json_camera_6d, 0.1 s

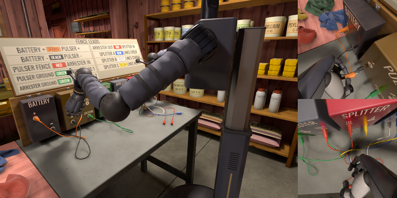R -7 -76 1119, -3 73 -68, -11 67 73, 16, tips 17 25 106, 17 69 108, 7 43 74, -10 41 66, -22 39 59. L -359 69 859, 2 58 82, 63 -64 44, 2, tips 18 -34 106, 19 -57 108, 7 -45 63, -11 -42 56, -22 -41 51. Base. Camera 471, -2 -95 -31
{"right": {"position": [-0.007, -0.076, 1.119], "rotation": [-0.994, -0.097, -0.059, -0.109, 0.673, 0.732], "gripper": 0.016, "thumb": [0.017, 0.025, 0.106], "index": [0.017, 0.069, 0.108], "middle": [0.007, 0.043, 0.074], "ring": [-0.010, 0.041, 0.066], "little": [-0.022, 0.039, 0.059]}, "left": {"position": [-0.359, 0.069, 0.859], "rotation": [-0.779, -0.503, 0.373, 0.626, -0.645, 0.438], "gripper": 0.002, "thumb": [0.018, -0.034, 0.106], "index": [0.019, -0.057, 0.108], "middle": [0.007, -0.045, 0.063], "ring": [-0.011, -0.042, 0.056], "little": [-0.022, -0.041, 0.051]}, "base": [0.000, 0.000, 0.000]}

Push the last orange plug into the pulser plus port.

{"right": {"position": [-0.006, -0.076, 1.118], "rotation": [-0.994, -0.097, -0.059, -0.109, 0.673, 0.732], "gripper": 0.017, "thumb": [0.017, 0.025, 0.106], "index": [0.017, 0.070, 0.108], "middle": [0.007, 0.043, 0.074], "ring": [-0.010, 0.041, 0.066], "little": [-0.021, 0.039, 0.059]}, "left": {"position": [-0.373, 0.068, 0.872], "rotation": [-0.829, -0.470, 0.303, 0.559, -0.686, 0.465], "gripper": 0.000, "thumb": [0.020, -0.053, 0.095], "index": [0.022, -0.039, 0.096], "middle": [0.007, -0.045, 0.063], "ring": [-0.011, -0.043, 0.056], "little": [-0.021, -0.041, 0.051]}, "base": [0.000, 0.000, 0.000]}
